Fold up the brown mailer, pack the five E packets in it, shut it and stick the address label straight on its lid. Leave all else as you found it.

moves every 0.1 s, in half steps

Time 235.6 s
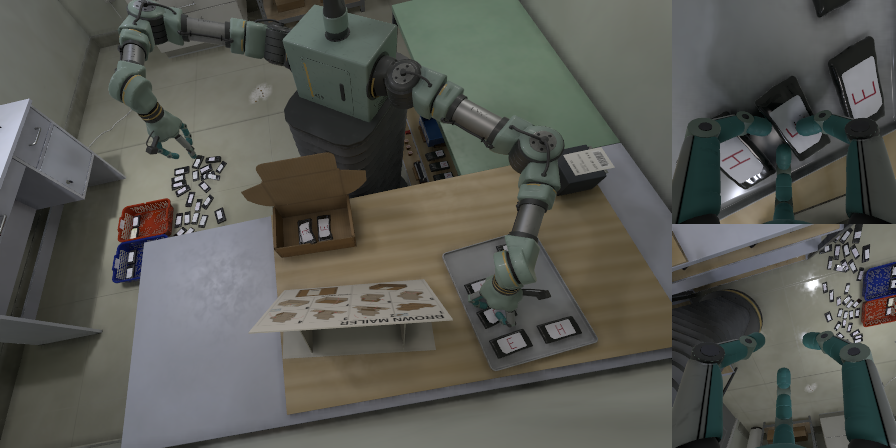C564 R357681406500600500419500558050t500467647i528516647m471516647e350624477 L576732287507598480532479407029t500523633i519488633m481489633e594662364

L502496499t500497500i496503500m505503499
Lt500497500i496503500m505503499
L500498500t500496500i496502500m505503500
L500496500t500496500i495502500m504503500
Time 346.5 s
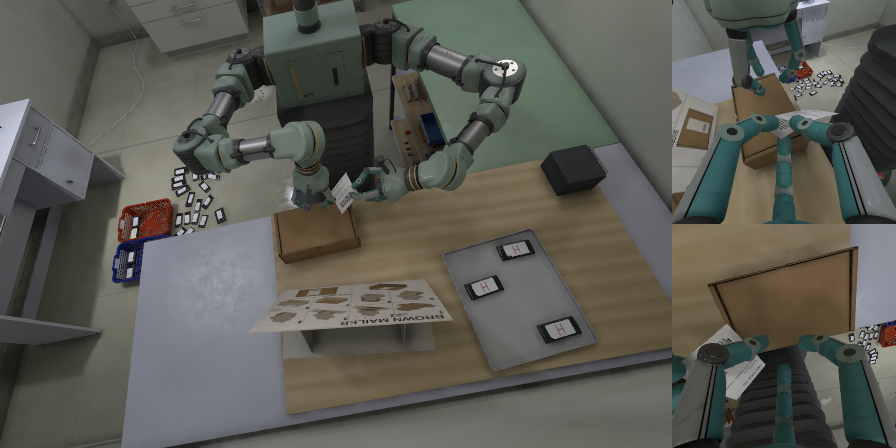C564 R459688357492600496416496554040t500472647i524514646m476514647e396642372 L489685359413547513494463593016t500516646i513492647m486492647e581650409

hold
hold
R497498503
hold
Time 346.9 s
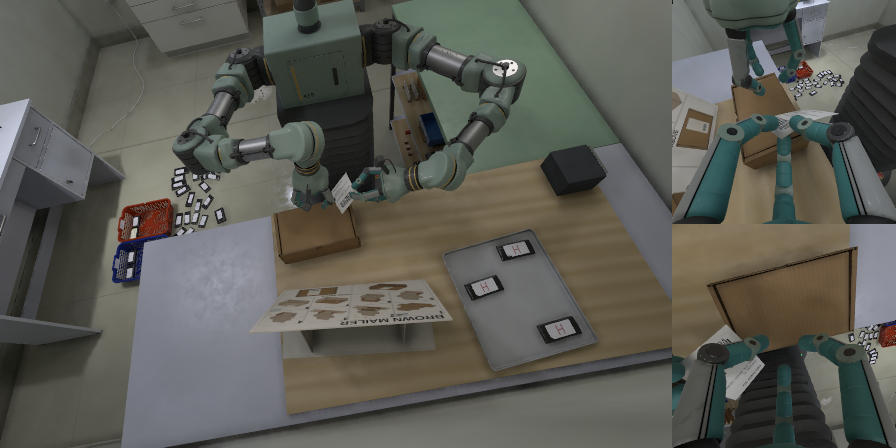C564 R459688357492600496416496554040t500472647i524514646m476514647e396642372 L489685359413547513494463593016t500516646i513492647m486492647e581650409

hold
hold
B501501498
B502501495
B502502492
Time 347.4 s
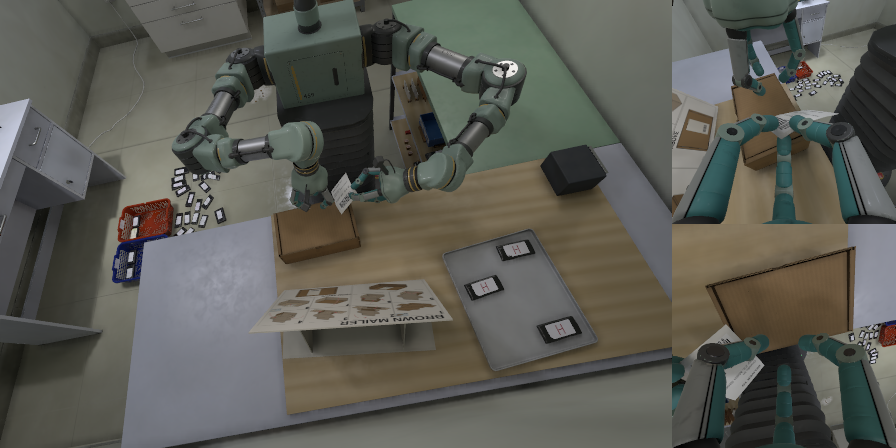C564 R458688357492600496416496554040t500472647i524514646m476514647e395642373 L488685359413547514495463593016t500516646i513492647m486492647e581650408

B503502490
B504503488
B505503487
B505504485
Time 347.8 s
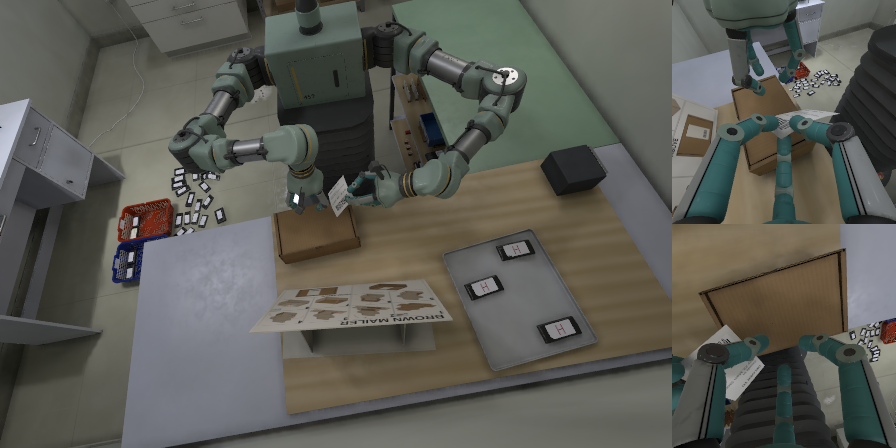C564 R455688355492600496418496557040t500472647i524514646m476514647e393642373 L485685356413547517498463593016t500516646i513492647m486492647e580650402

B505504484
Lm501500500 B505504483
B505504483
B505505483
